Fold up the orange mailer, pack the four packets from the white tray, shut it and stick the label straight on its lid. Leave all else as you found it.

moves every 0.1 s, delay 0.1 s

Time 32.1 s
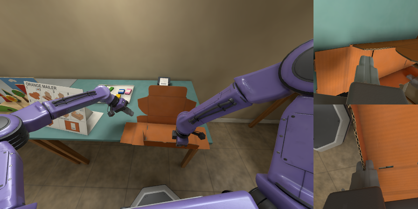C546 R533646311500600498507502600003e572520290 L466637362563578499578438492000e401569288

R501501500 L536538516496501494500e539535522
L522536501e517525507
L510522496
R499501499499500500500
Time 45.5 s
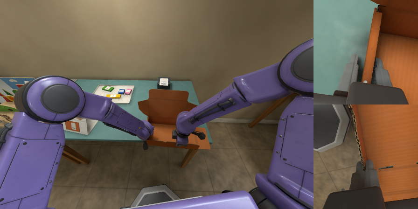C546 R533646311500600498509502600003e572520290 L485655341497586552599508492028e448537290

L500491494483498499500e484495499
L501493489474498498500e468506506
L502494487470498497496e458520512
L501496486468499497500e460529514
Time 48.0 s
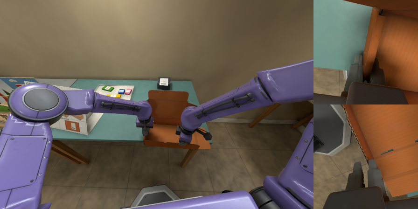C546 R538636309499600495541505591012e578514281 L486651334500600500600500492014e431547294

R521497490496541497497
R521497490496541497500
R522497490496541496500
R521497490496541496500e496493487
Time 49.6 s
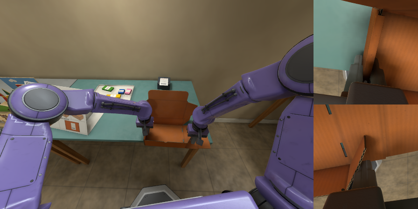C546 R552647318499599489600500492000e566518288 L486651334500600500600500493014e431547294

R470502522
R466502509499500501500
R466502493499500501500
R469502482
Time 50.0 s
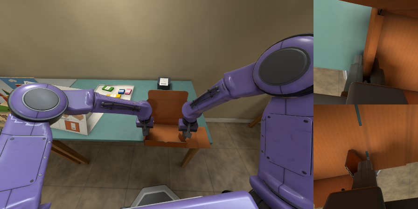C546 R540647323499599487600500493000e560521291 L486651334500600500600500493014e431547294

R475501477499500500500
R481501479
R488501485
R494501492499500501500
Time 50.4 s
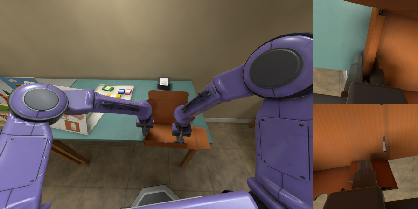C546 R533648316500599487600499493000e555519289 L486651334500600500600500492014e431547294

hold
hold
R503495505
R510485513
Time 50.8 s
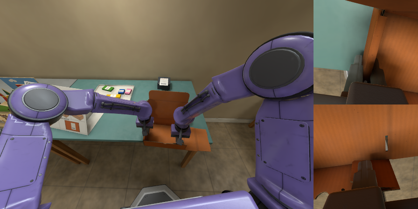C546 R533648315499599486600500493000e555519289 L486651334500600500600500491014e431547294

R517472519501500500500
R522461521
R533462516506498506500
R550472509512495518500e587489465
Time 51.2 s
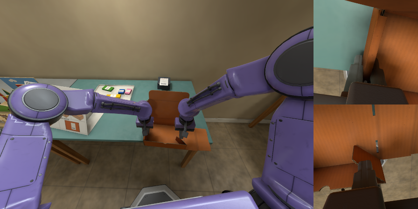C546 R540636322497599488600502493000e564514283 L486651334500600500600500492014e431547294

R557486502516492525500e611503460
R552496501514493525500
R541499504512494520500
R534499507509496516500e557524472
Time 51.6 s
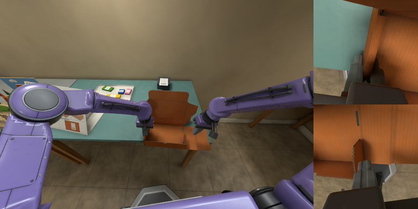C546 R557632323469595504595531504000e598518270 L485651334500600500600500492014e430547294

R532499518505498515500e534520488
R534501539498502516500e524528513
R532504561491504516500
R525507575486505516500
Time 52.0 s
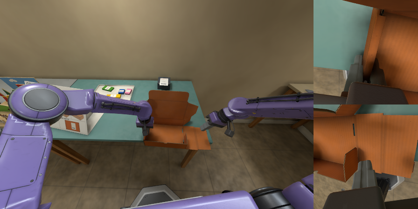C546 R569632334451587505587549504000e611528272 L486651334500600500600500492014e431547295

R507508575486501513500
R479508569490494509500
R453508559496488506500
R436511550500484504500
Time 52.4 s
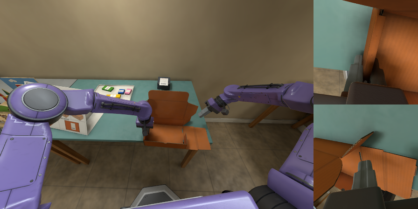C546 R566635358441580490580560500000e605545294 L486651334500600500600500492014e431547294

R440519535502486503500
R457532516502491502500
R478536501
R492526496
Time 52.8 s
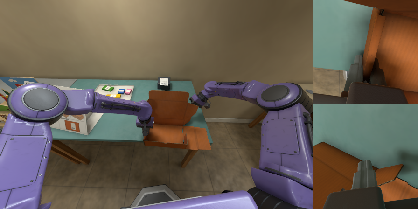C546 R551644367440578483578562511000e594556306 L486651334500600500600500492014e431547294

R497511497
hold
R499500500500500500500
hold
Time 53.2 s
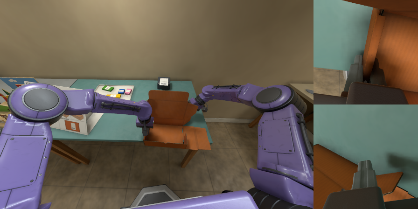C546 R550647366440578484578562512000e594557306 L486651334500600500600500492014e431547294

hold
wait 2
R499501500e510508497
Re517513494
Re522519492
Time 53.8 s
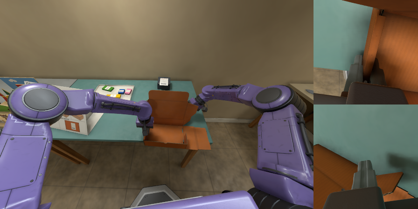C546 R550647366440578484577562512000e597559305 L486651334500600500600500492014e431547294

Re520519492
Re519521492
Re517521492
Re515521492
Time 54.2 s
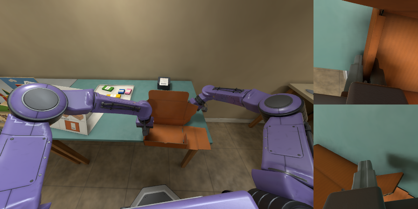C546 R550647366440578484577562512000e603566303 L486651334500600500600500492014e431547294

R500500500e513524494
R503500497499502500500e514517491
R512500490498507500500e522507482
R521500481498514501500
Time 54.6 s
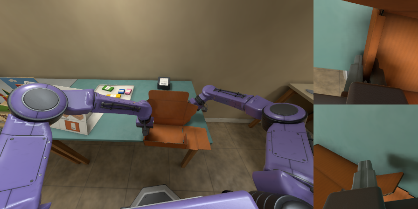C546 R550647365440578484578562510000e608572300 L486651334500600500600500492014e431547294

R525501475501519503500
R523501472506521505500
R518503470512517505500
R512504468516512502500
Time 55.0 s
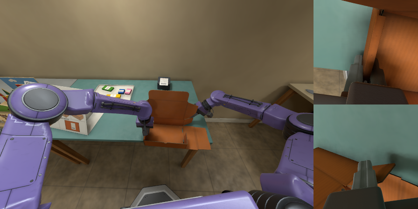C546 R558647357435576500576565495000e624571283 L486651334500600500600500492014e431547294

R503503467517508495500
R494501468517507488500
R485498474516506481500
R480497479515506476500
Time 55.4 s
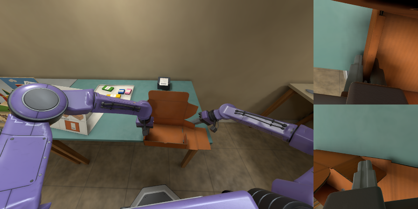C546 R559648346442578523580560499000e632574265 L486651334500600500600500492014e431547294

R477497483511506471500
R475499484507507469500e485482537
R473501485503507468500e471474559
R472503486499506471500
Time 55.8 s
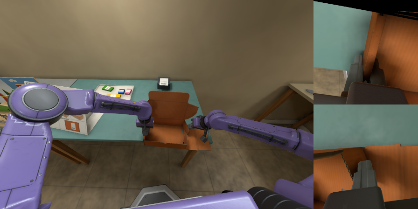C546 R551647339473589537595530499000e628569274 L486651334500600500600500492014e431547294

R471503495497505476500
R470502506496504483500
R473501517497502490500
R478501522
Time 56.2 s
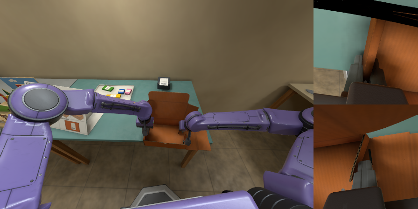C546 R541648338501594535600502493000e611560296 L486651334500600500600500492014e431547294

R484501522499500499500
R488501520
R492500513
R496500507
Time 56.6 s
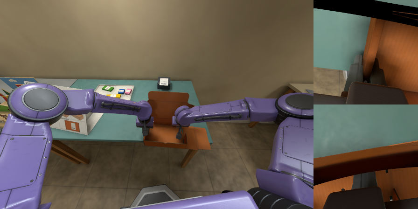C546 R536649345503594534600500492000e604559301 L486651334500600500600500492014e431547294

hold
hold
R505492493e510501493
R510482485
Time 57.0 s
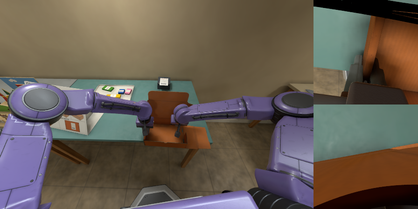C546 R535648346503594534600500493000e604559301 L486651334500600500600500493014e431547294

R515469478
R518460477e530492471
R529461472497499506500e549507450
R541467465493498514500e563530425
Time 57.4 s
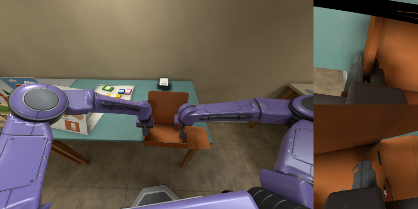C546 R540638339502594534600501493000e615557290 L486651334500600500600500493014e431547294

R553477462489497522500
R560484465488496526500
R565492476487495528500 L500502500500500499500
R570501490487495529500 L499502500500500497500
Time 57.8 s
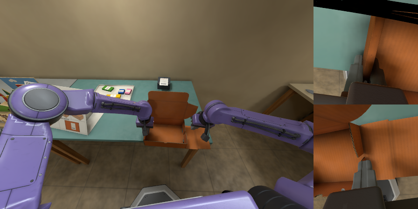C546 R558629327477595523597525495000e635578255 L486651334500600500600500492014e430547294

R571512501487495529500 L498502500500500495500
R570525505489495528500 L498501500500500493500
R561540503492496526500 L498501500500500493500
R549553501497498523500 L498501500499500493500
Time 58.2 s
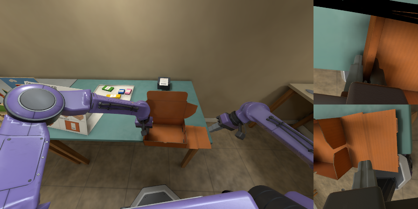C546 R583634326445583507583556495000e634588241 L485651334506600500600494492014e426548294

R530558499499500517500 L498501500500500495500
R512554499
R500540500500500503500e500500511
R496522500e500500506 L499501500500500499500
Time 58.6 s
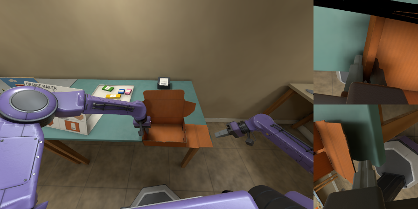C546 R592653326429571505570571494000e634588244 L485651334511599499599489492014e423548293

hold
R499501500
hold
hold
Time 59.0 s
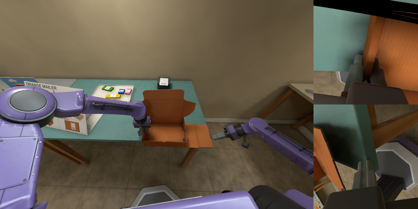C546 R592656326429571505570571495000e635588245 L485651334512599499599488492014e423549293

R490500501
R479500502
R471500502
R470497502
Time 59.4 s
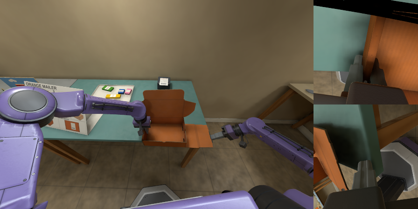C546 R586656327429571505570571495000e635587247 L485651334512599499599488492014e423549293

R474486502
R478474502
R480465502 L501502501500499502500
R479463501 L502502500500499504500
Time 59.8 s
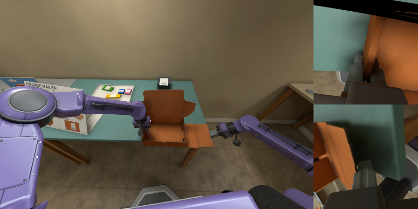C546 R578649328430571505571571494000e635587246 L485651334511599499599489492014e423548293

R477465501 L503502500500500506500
R475467502500500500522 L503502500501500506500
R472472503 L503502500501500506500
R468477503500500500533 L503502500501500506500
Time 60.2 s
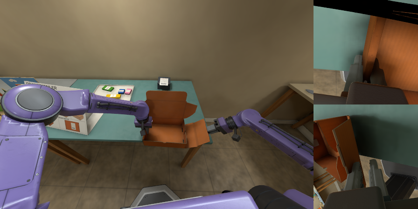C546 R570637328430571505571570494022e635586247 L485651334504600500600496492014e429547294

R466485503500500499500
R466492503500500497523
R468498503500500494500
R468502503500500494500
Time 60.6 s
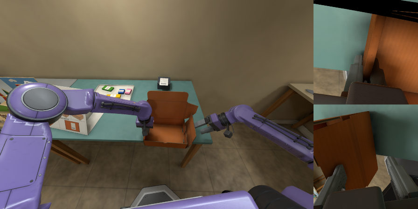C546 R558634329433574505573568494070e635580253 L486651334500600500600500492014e431546294

R467506503
R467508502500500498500
R470511502500500496500
R475512502499500492500e487472535
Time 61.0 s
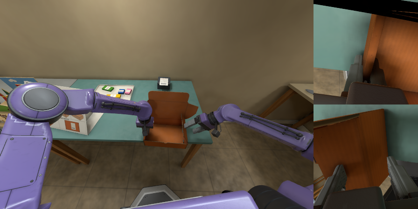C546 R547636330436577505577564494070e633573264 L486651334500600500600500492014e431546294

R481513502499499486500
R486514501499499481495
R492514501499500479500
R496514500499500478500
